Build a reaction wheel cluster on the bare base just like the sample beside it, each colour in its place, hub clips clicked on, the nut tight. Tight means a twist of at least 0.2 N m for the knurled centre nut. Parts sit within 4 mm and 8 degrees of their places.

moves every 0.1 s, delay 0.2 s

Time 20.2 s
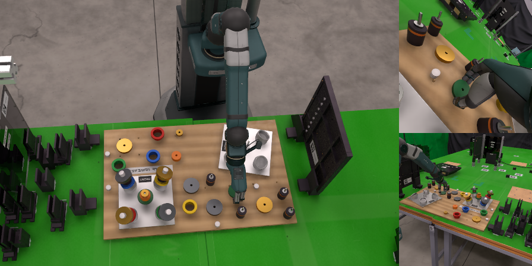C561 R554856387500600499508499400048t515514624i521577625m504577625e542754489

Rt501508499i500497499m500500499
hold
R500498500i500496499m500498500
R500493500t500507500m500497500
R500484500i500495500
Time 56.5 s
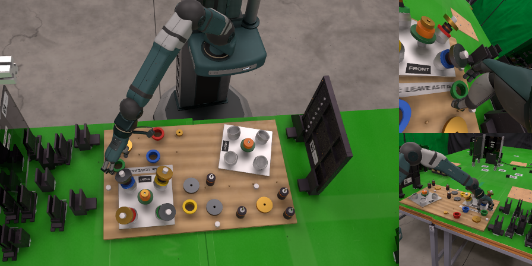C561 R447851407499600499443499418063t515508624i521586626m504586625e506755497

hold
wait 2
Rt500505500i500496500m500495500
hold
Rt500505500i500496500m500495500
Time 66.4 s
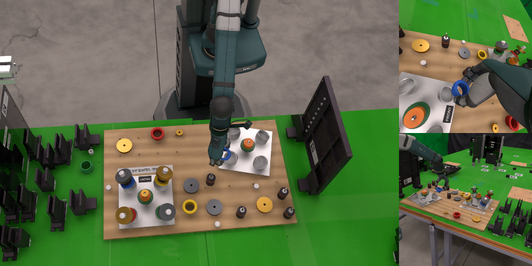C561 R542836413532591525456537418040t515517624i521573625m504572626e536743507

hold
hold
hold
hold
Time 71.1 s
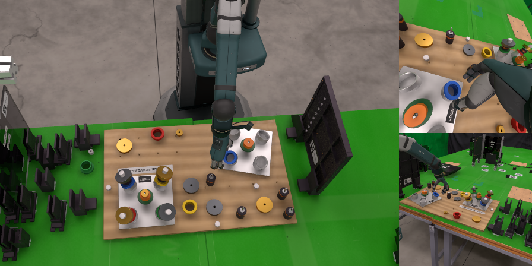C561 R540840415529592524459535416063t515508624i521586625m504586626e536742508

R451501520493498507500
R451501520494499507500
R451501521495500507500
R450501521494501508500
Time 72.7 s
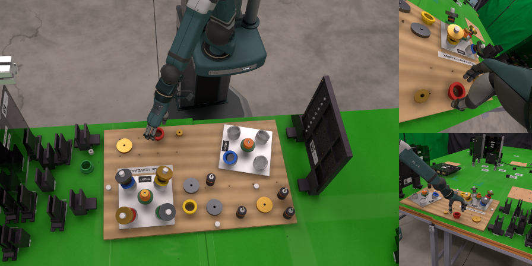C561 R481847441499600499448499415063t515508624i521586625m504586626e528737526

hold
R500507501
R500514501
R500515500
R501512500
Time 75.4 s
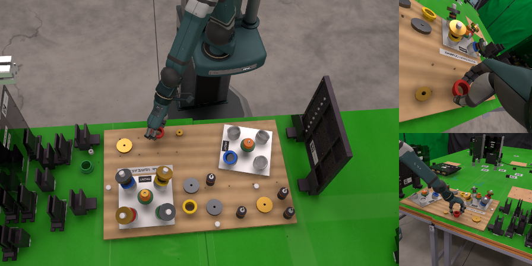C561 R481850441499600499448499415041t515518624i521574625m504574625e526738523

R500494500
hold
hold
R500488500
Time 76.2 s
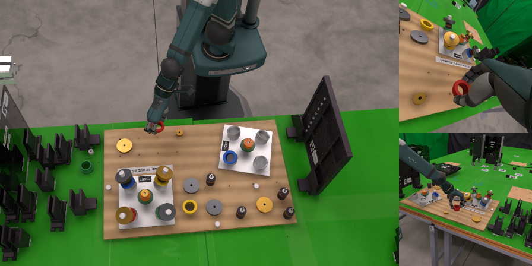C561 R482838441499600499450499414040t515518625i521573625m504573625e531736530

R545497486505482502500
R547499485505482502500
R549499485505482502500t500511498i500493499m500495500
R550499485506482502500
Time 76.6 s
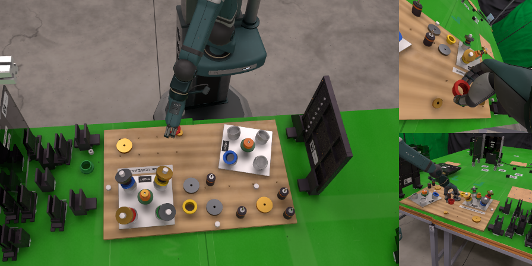C561 R498834435494600505472504404040t516518625i521573625m504573625e534736532

R552499484506482501500
R554500483507482501500
R556500483507482501500
R558500483507483501500
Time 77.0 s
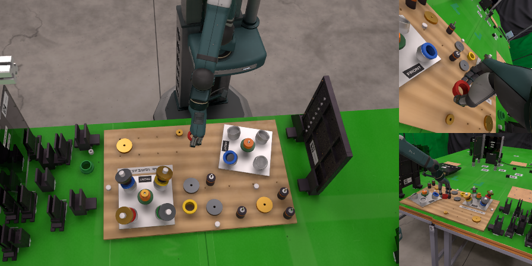C561 R518834429489599512498512401039t515518624i521572625m504573626e535736529

R559500483507484501500
R559499483508486501500
R559500483508487501500
R559500484507488501500
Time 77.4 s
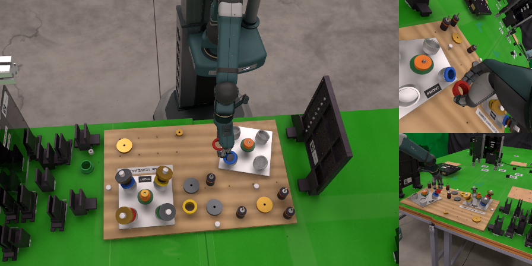C561 R541833421484597520523523405039t515519624i521572625m504573626e537738519

R559500484507489501500
R558500484507490501500
R555502485507492501500
R544509490505494501500
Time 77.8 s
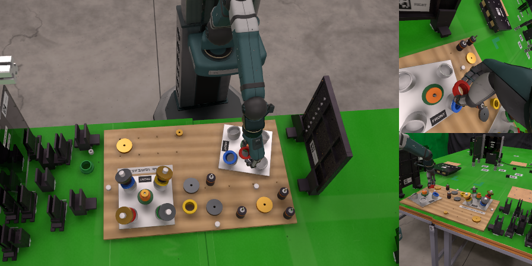C561 R561833414479594526537533413039t515519624i521572625m504573626e543743506

R530516496504496501500
R514518502
R502516505
R498509504
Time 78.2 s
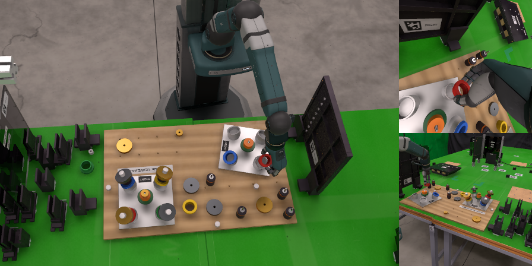C561 R580837409474591533545541421039t515519624i521572625m504573626e551751494

hold
hold
hold
hold
hold
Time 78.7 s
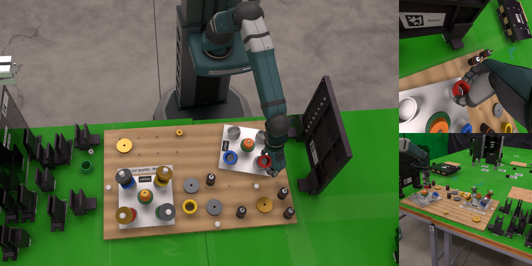C561 R579841410475591533545541421039t515519624i521572625m504573626e552751494

hold
R501503501500497501500
R501506501500494501500
R500507501
R499505501
R499502501500500500500
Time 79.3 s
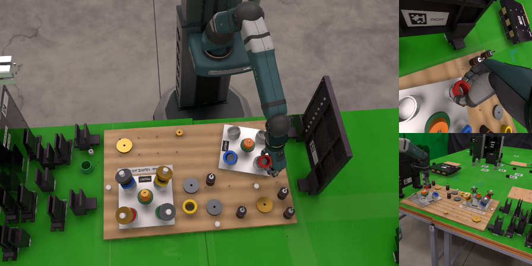C561 R580842410472591531548541423039t515519624i521572625m504573626e552751494

hold
hold
R499500500
R499501500
R499502501
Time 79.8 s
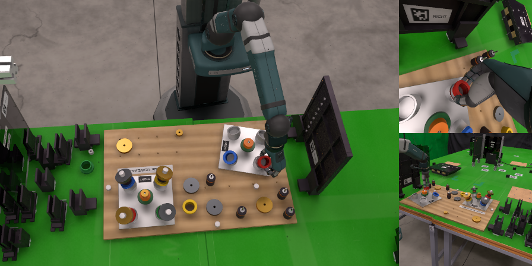C561 R579843411472591531549542423039t515519624i521572625m504573626e552751493

R499503501
R499503501
R499504501
R498505502t499510498m501495498
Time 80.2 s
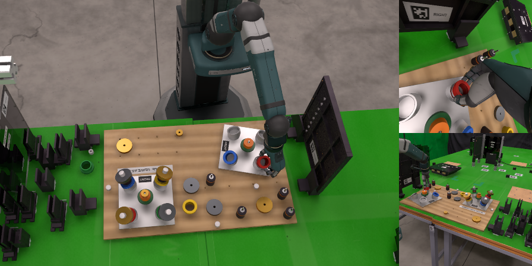C561 R579844411472591531548541423039t515519624i521572625m504573626e552751493

R498505502
R498504502
R499504502
R499504501
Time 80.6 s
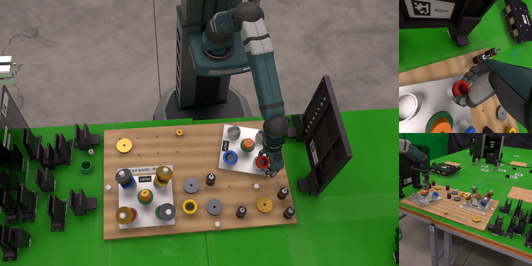C561 R578846412472591531548542423039t515518624i521572625m504573625e552751493

hold
R499501500
hold
hold
Rt500505500i500497500m500498500
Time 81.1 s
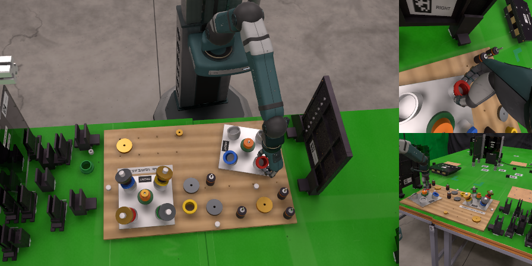C561 R578847412472591531548541423039t514518624i521572625m504573625e552751493

Rt500499500i500499500m500499500
Rt500498500i500502500m500502500
Rt500496500i500504500m500504500
Rt500491500i500512500m500512500
Rt500490500i500513500m500512500
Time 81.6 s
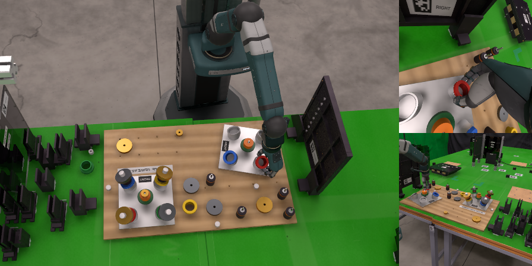C561 R578847412472591531548541423042t515516624i521572625m504573626e552751493

Rt501495500i500509500m500508500
Ri500503500m500502500
hold
Rt500501500
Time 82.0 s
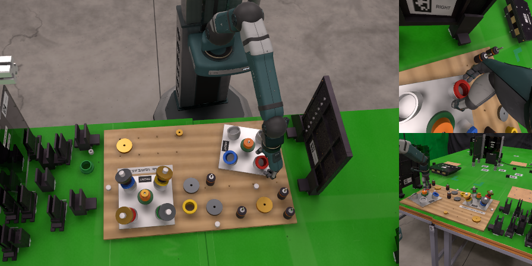C561 R578848412472591531548542423063t515507624i521585625m504585626e552751493

R502494498
R505483494
R502475484497502499500
R493475470493506497500
R484479460490510495500
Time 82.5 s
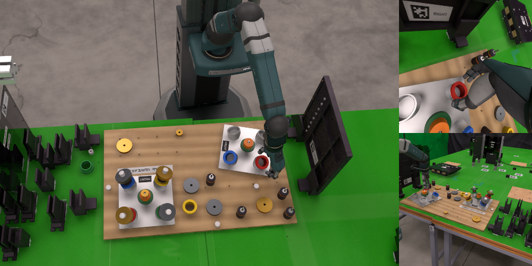C561 R579843410472591531548541423061t515509624i521585625m504585626e552751493

R478485457488512494500
R476488457487513494500
R476488458488514494500
R476489458488514493500
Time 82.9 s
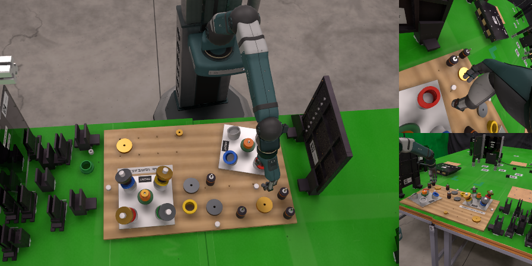C561 R572835393482596520538525411061t515509624i521585625m504585626e549753491

R476490458488514493500
R478494462490513493500
R480503467492512493500
R486511477494508495500
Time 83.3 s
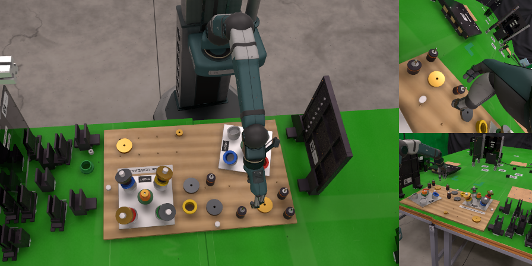C561 R563831377493599507522509403061t515509624i521585625m504585626e545756486

R493515489496504498500
R498513498
hold
R499502500500500500500
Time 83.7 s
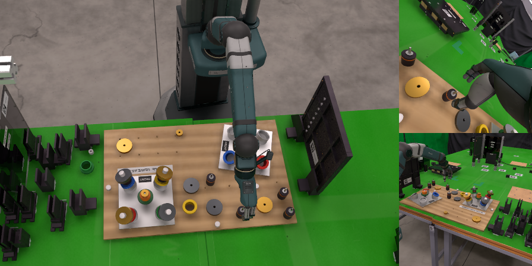C561 R558834367500600499510499400061t515509624i521585625m504585626e543760481

hold
hold
hold
R500509501t500505500i500495500m500495500
R499519501
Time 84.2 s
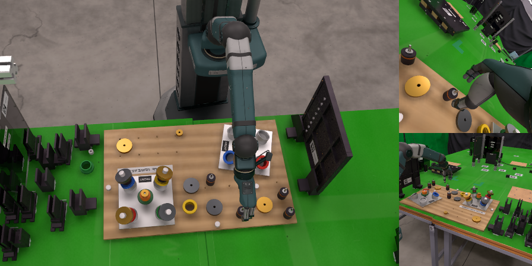C561 R557836367500600499509499400061t515509624i521585625m504585626e543760481

R499525500t500505500i500495500m500495500
R500525500t500504500i500495500m500495500
R500521500t500504500
R500516500t500502500i500498500m500499500
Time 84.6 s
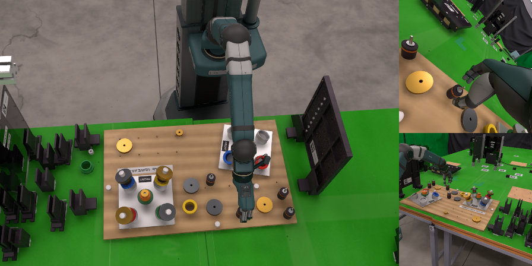C561 R557844367500600499509499400052t515513624i521580625m504580626e543762479

R500508500t500506499i500496499m500498499
Rt500501500i500498500
Rt500505500i500496500m500497500
Rt500499500i500501500m500500501
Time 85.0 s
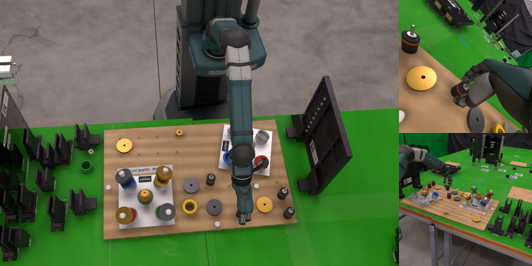C561 R557850367500600499509499400043t515518624i521576625m504577625e543764478

Rt500504500i500495500m500496500
Rt500504500m500495500
Rt500504500
Rt500503500i500495500m500495500
Rt500503500i500495500m500495500
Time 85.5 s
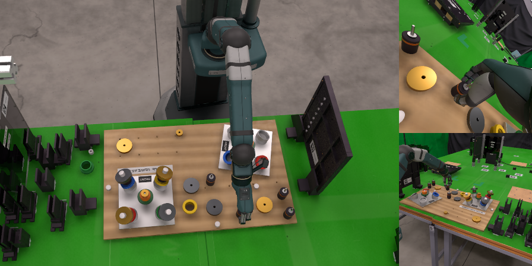C561 R557849367500600499509499400036t515521624i521572625m504573625e543764478

Rt500503500i500495500m500495500
Rt500503500i500495500m500495500
Rt499500500i500499500m500499500
Rt500506499i500496499m500499499
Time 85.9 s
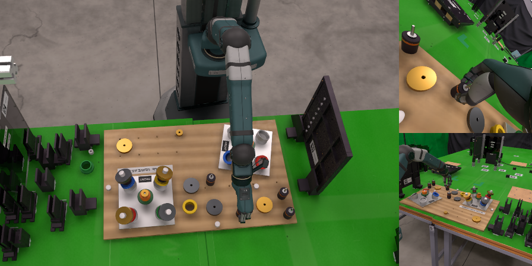C561 R557849367500600499509499400028t516524624i521567625m504567625e543764478

Rt501512497i500493498m500497498
Rt501516496i499491497m500495498
Ri499491497
R500499500t501515496i499490497m500494498
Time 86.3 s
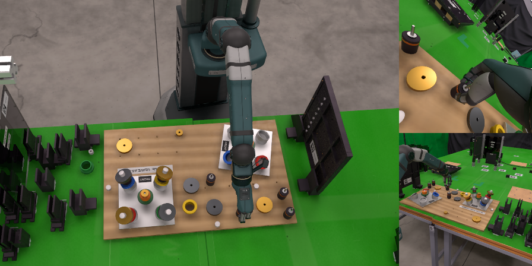C561 R557849367500600499509499400026t515525624i521565625m504566625e543764478

R499494500
R499488500
R500480500
R500475500
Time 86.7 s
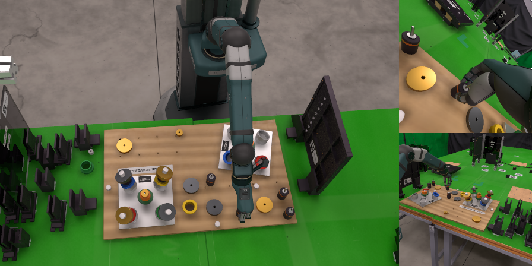C561 R557848367500600499509499400025t515526624i521565625m504566625e543764478

R500482500
hold
hold
hold
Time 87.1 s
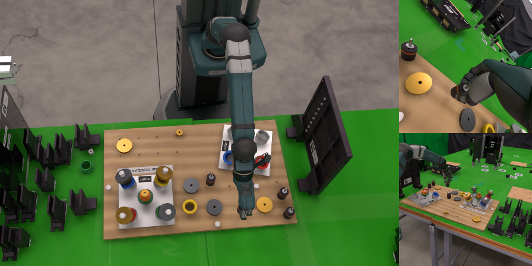C561 R557840367500600499509499400025t515526624i521565625m504565625e543761480

R500487501
R499476503501501499500
R493475515503506497500
R486482527506511494500
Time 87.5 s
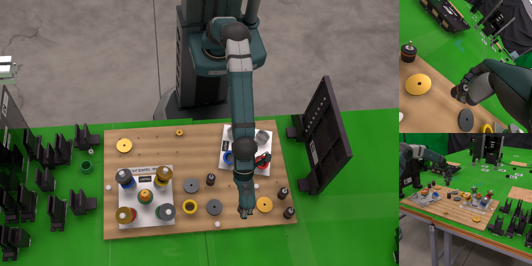C561 R557837367500600499509499400025t515526624i521565625m504565625e543761481

R483488534507514493500
R483494536508514493500
R483497536509515493500
R482497535510515494500
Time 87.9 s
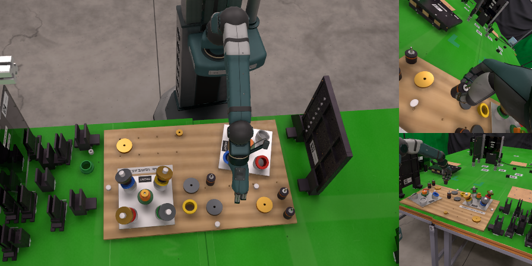C561 R552830379510599506493506400025t515526624i521565625m504565625e541753489

R482497535511515494500
R483497534511515495500
R483497534511515495500
R484499533511514496500
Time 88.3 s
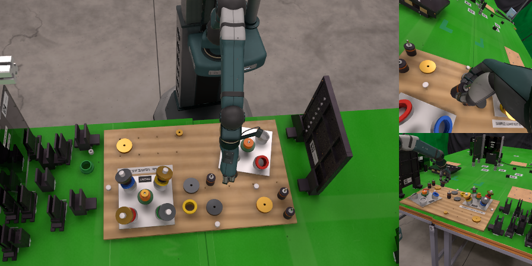C561 R546829395522596516472522406025t515526624i521565625m504565625e538747499

R489507530510511497500
R495515525507508498500
R500517516504504499500
R503515508
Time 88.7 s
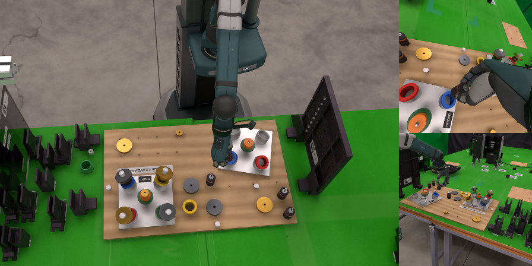C561 R542830409532592523457536417025t515526624i521565625m504566625e536743506

R503509503
hold
R500499500500500500500
hold
